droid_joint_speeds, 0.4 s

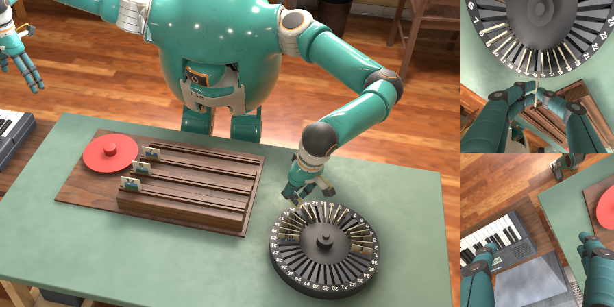R joints -48 83 90 114 -74 105 131, 272 -522 192, 0 0 -100, 48 88 0, 126, tips 0 -75 146, 12 74 147, -12 74 147. L joints 98 70 -56 84 -77 104 -5, 529 271 118, -20 -11 -97, 70 -72 -6, 0, tips 0 5 145, 12 -8 146, -12 -8 146. Torso joints 388. Base. Camera 1322 217 1039, -70 -9 -71, -14 99 0

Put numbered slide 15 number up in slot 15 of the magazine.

[0.00, 0.00, -0.01, 0.00, 0.00, -0.01, 0.00, 0.00, 0.000, 0.000, 0.000, 0.000, 0.000, 0.000, 0.000, 0.000, 0.000, 0.00, -0.02, -0.05, -0.24, -0.05, 0.04, -0.31, 1.00, 0.000, 0.000, 0.000, 0.000, 0.000, 0.000, 0.000, 0.003, -0.004, 0.003, 0.000, 0.000, 0.000]
